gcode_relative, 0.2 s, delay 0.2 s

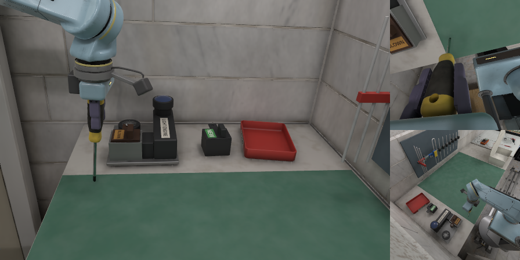R 397 246 154, -4 0 -100, -7 -100 0, 32. Base. Camera 503 -332 433, 13 88 -45, 99 -12 5

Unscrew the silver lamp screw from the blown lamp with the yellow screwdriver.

G91 G1 X-0.7 Y1.8 Z39.3 A0.0 B-0.7 C3.3 S23.0
